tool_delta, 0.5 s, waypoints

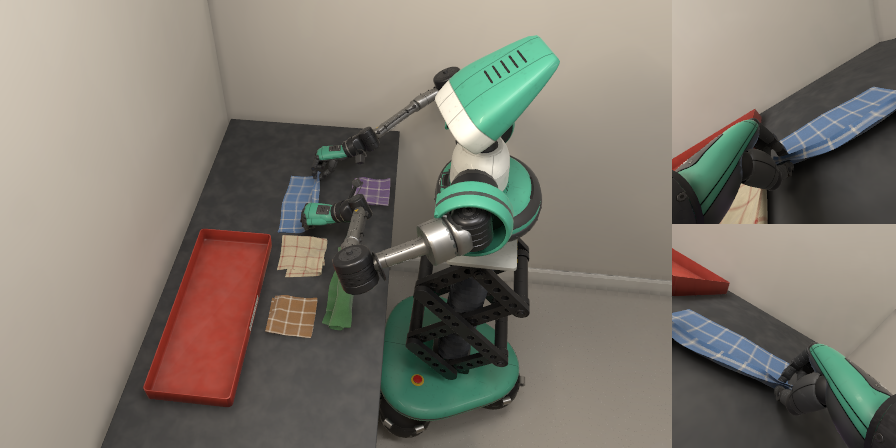R -64 1356 1466, -37 92 -14, -93 -36 11, 0, tips 16 40 123, 17 55 124, 7 45 63, -10 43 56, -22 42 51. L -90 1353 1247, -33 92 21, 93 36 -11, 0, tips 15 -40 123, 17 -55 124, 6 -45 63, -10 -43 56, -22 -42 51. Base. Camera 2229, 0 74 68, 100 0 0

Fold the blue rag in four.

R501485498498500500500t501509497i502490496m500499500r500500500l501499501 L501515498502500500500t501489496i502510496m500500500r500501500l500500500 B500500500
